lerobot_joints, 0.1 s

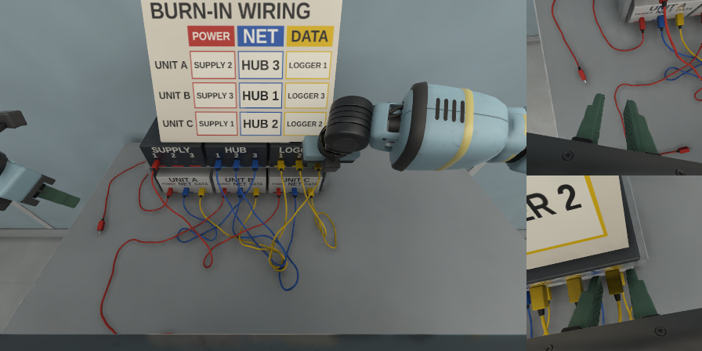R joints 113 35 -99 105 63 -74 76, 566 -142 148, 46 0 -89, 0 -100 0, 30. L joints 110 86 -83 126 87 -78 21, 414 383 204, 29 -11 -95, -34 -94 0, 25. Torso joints 453. Base. Head 0 48. Camera 164 0 547, 67 0 -74, 0 -100 0
{"right_j1.pos": 112.9, "right_j2.pos": 34.6, "right_j3.pos": -99.2, "right_j4.pos": 105.0, "right_j5.pos": 62.5, "right_j6.pos": -73.9, "right_j7.pos": 76.2, "right_grip.pos": 27, "left_j1.pos": 109.9, "left_j2.pos": 85.8, "left_j3.pos": -83.0, "left_j4.pos": 126.4, "left_j5.pos": 87.1, "left_j6.pos": -77.9, "left_j7.pos": 21.1, "left_grip.pos": 23, "t1.pos": 453.4, "forward.pos": 0.0, "left.pos": 0.0, "turn_left.pos": 0.0, "pan.pos": 0.0, "tilt.pos": 48.0}

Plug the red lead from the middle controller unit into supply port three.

{"right_j1.pos": 114.2, "right_j2.pos": 34.8, "right_j3.pos": -100.0, "right_j4.pos": 105.8, "right_j5.pos": 63.1, "right_j6.pos": -73.8, "right_j7.pos": 76.8, "right_grip.pos": 27, "left_j1.pos": 109.9, "left_j2.pos": 86.7, "left_j3.pos": -82.9, "left_j4.pos": 127.0, "left_j5.pos": 87.7, "left_j6.pos": -77.0, "left_j7.pos": 19.4, "left_grip.pos": 23, "t1.pos": 452.9, "forward.pos": 0.3, "left.pos": 0.0, "turn_left.pos": 0.0, "pan.pos": 0.0, "tilt.pos": 48.0}
